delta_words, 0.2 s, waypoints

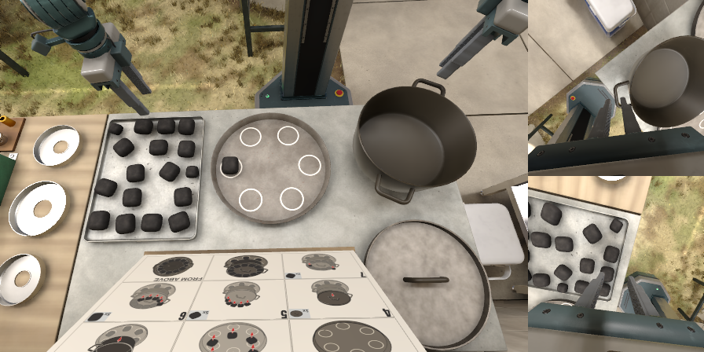R -325 520 401, 7 100 0, -8 1 100, 55. L 401 459 426, -14 99 -1, -45 -7 -89, 22. Camera 1426, -3 94 34, 100 3 0

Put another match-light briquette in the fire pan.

R right 11 up 2 near 9 cw 1 tipleft 1 L right 0 tipaway 0
